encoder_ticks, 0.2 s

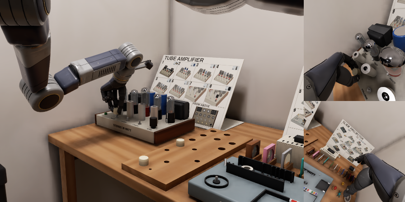R joints 65 79 -52 106 67 -98 27, 481 -313 332, 0 0 -100, 100 0 0, 96, tips 15 -12 123, 21 106 124, 4 106 125, -13 107 122, -28 104 102. L joints 52 46 -58 79 1 -100 80, 512 452 82, 0 0 -100, -14 -99 0, 19, tips 14 -29 124, 24 -62 125, 7 -64 125, -10 -43 56, -22 -42 51. Torso joints 619. Base. Camera -147 -355 342, 71 67 -22, 69 -73 0
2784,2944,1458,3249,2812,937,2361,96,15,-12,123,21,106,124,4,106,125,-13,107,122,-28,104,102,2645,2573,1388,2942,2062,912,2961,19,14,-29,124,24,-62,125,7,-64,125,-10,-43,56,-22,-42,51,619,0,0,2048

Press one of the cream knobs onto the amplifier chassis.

2784,2944,1458,3249,2812,937,2361,96,15,-12,123,21,106,124,4,106,125,-13,107,122,-28,104,102,2645,2568,1386,2939,2058,919,2963,4,15,-40,122,23,-57,124,6,-60,123,-10,-42,56,-21,-42,51,619,0,0,2048
